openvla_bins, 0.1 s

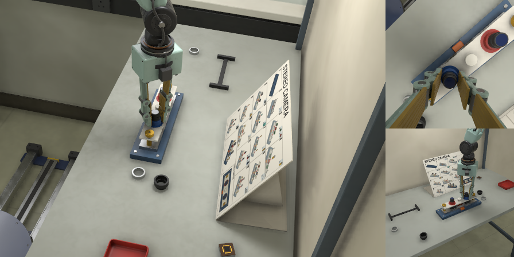R -114 -39 1461, -8 74 67, 86 -29 42, 37. Base. Camera 1851, 8 -74 -67

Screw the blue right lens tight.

128 128 128 126 151 149 39 128 128 128
